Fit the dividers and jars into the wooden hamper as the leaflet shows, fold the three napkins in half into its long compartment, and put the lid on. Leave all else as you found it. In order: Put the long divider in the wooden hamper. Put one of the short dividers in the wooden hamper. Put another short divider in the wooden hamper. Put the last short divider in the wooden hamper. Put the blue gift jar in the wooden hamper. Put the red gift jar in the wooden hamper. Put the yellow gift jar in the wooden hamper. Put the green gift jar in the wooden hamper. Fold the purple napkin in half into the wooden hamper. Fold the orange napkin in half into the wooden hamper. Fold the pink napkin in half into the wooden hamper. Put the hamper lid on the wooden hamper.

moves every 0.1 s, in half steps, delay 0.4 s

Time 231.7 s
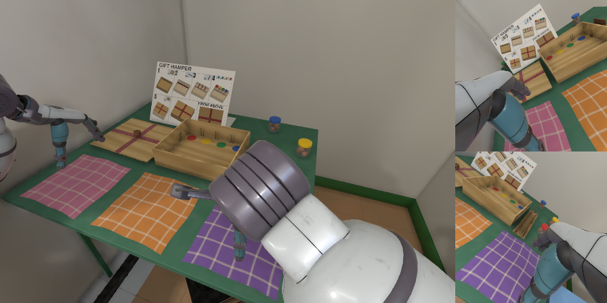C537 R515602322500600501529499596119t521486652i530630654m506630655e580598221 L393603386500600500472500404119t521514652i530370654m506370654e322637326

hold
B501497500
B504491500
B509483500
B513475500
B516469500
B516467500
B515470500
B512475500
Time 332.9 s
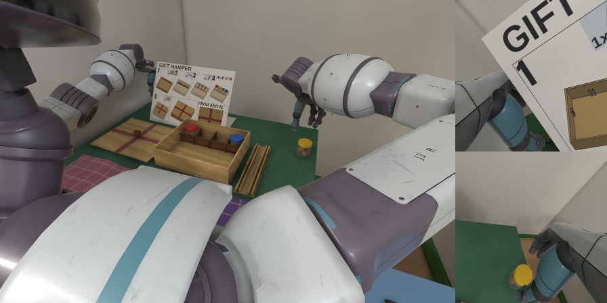C537 R582612440501600501584499554076t521510654i530606655m506606654e601542318 L404622553499600502471501404075t521490653i530394655m506394654e378584417

R497512499
R500504500
hold
hold
hold
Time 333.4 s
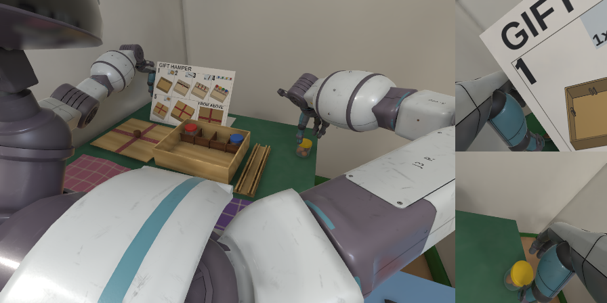C537 R586623439502600501584498555076t521510654i530606655m506606654e603547316 L403623553498600501471501404075t521490653i530394655m506394654e378584417

R498502501t500503500i500497500m500497500
R498504501t500504500i500498500m500499500
R500510500t500501500i499500500m500499500
R500516500t500501500i500499500m500499500
R500522500t500507500i500495500m500497500
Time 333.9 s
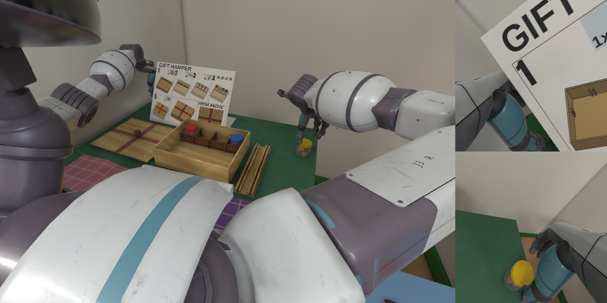C537 R587623439502600501584498555076t521510654i530606655m506606654e603547316 L404623553499600501471501404075t521490653i530394655m506394654e378584417

R500522500t500500499i500499500m500499500
R500520500t500499500
R499516498
R499512498
R500506500
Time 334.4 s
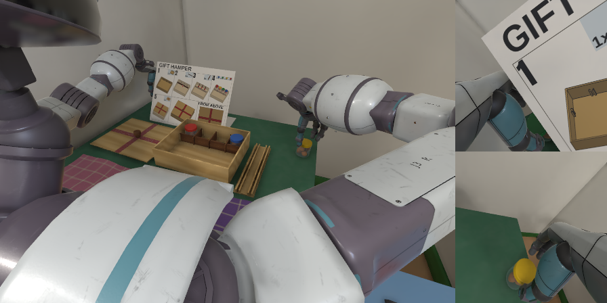C537 R586627439501600501584498555066t522515654i530601655m506603655e603548317 L404622553499600502471501404075t521490653i530394655m506394654e378584417

hold
hold
R500500500t500501500i500499500m500498500
Rt500505500i500496500m500495500
Rm500495500
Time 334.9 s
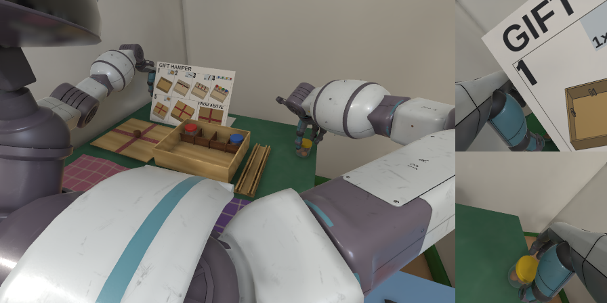C537 R586630439502600501584498555070t521513654i530603655m506603655e603550317 L404622553499600502471501404075t521490653i530394655m506394654e378584417

Ri500496500m500495500
Rt500504500i500495500m500495500
Ri500495500m500495500
Rt500504500i500494500m500495500
Rt500504500i500494500m500495500
Rt500499500i500494500m500495500
Ri500499500m500495500
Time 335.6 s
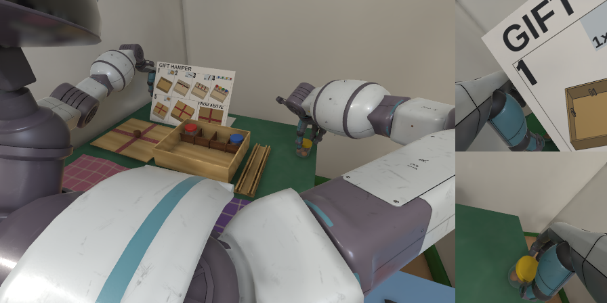C537 R586630439502600501584498555059t522518654i530598655m506596655e603550317 L404623553499600502471501404075t521490653i530394655m506394654e378584417

Rm500495500
Rm500495500
Rt500501500m500495500
Rt500503500i500497500m500499500
Rt500509499i500494499m500499499
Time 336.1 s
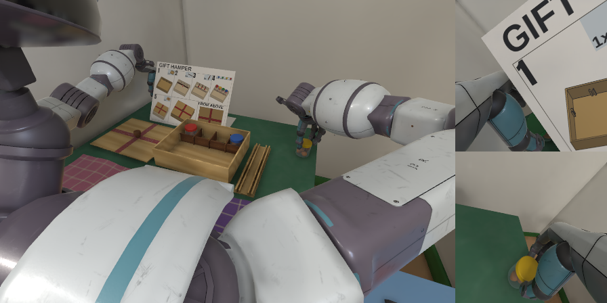C537 R586630439502600501584498555051t521519654i530592655m506589655e603550317 L404622553499600502471501404075t521490653i530394655m506394654e378584417

Rt501516498i500490498m500497498
Rt501519497i500488497m500495498
hold
Rt502518497i500487498m501494499
R500500500
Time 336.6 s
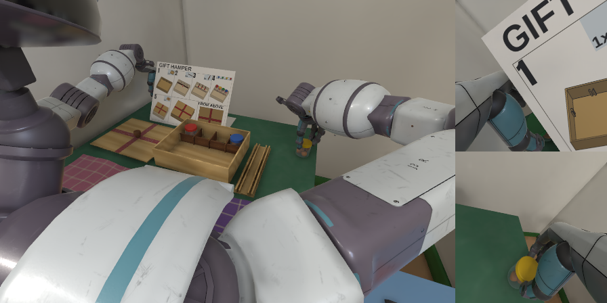C537 R586630439502600501584498555049t521519654i530591655m506585655e603550317 L404622553499600502471501404075t521490653i530394655m506394654e378584417

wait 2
R500494500
R500486500
R500470500
R500456500
R500436500
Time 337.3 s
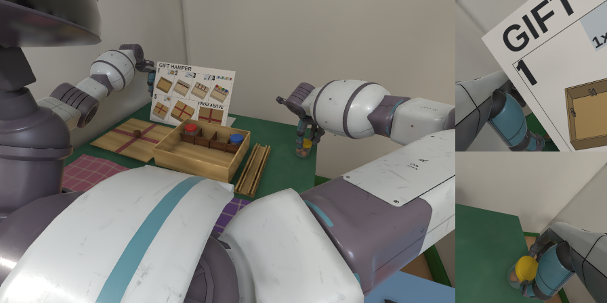C537 R586630439502600501584498554045t521521653i531590655m506584654e603550317 L404622553499600502471501404075t521490653i530394655m506394654e378584417

R498424501
R494410501e495460496
R486410503500502500500
R459424509500506500500
R433448515500510500500
